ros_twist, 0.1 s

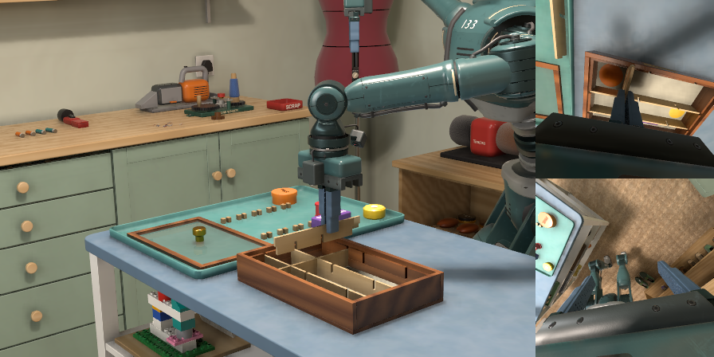R 355 -217 322, 0 0 -100, 0 -100 0, 110. L 418 522 88, 0 0 -100, -65 76 0, 3. Base. Camera 412 1850 495, 8 -97 -24, -100 -7 -3

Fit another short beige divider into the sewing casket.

right_twist: {linear: {x: 0.000, y: 0.000, z: 0.000}, angular: {x: 0.00, y: 0.00, z: 0.00}}
right_gripper: {position: 0.110}
left_twist: {linear: {x: -0.058, y: 0.112, z: 0.002}, angular: {x: 0.00, y: 0.00, z: 0.00}}
left_gripper: {position: 0.000}
cmd_vel: {linear: {x: 0.000, y: 0.000}, angular: {z: 0.00}}
